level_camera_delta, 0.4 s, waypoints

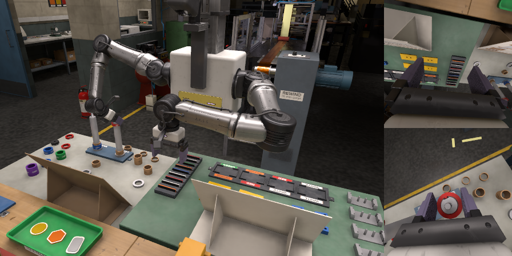R -414 621 1357, 45 71 54, 77 0 -64, 51. L -70 477 764, 0 100 0, -91 0 42, 94. Base. Camera 865, 1 44 90, 100 -2 0

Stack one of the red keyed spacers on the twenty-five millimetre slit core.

R499501499510500493498 L500500500 B500500500
